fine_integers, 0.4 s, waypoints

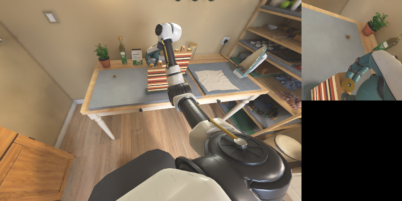R 619 -353 293, 0 -1 -100, 84 54 -1, 28, tips 15 25 125, 24 68 126, 6 68 125, -10 41 63, -21 39 57. Base. Head -29 49. Camera 81 -43 666, 55 -31 -78, -48 -88 2
61903,-35308,29309,15045,27510,-197,2759,1481,2548,12451,2371,6843,12579,601,6771,12516,-962,4065,6299,-2131,3931,5695,0,0,0,-4981,8496

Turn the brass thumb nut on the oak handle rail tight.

61877,-35210,29391,15508,27268,-102,1895,1519,3094,12373,2398,6365,12538,677,6319,12510,-969,4037,6627,-2103,3911,5995,-8,2,-8,-4977,8495
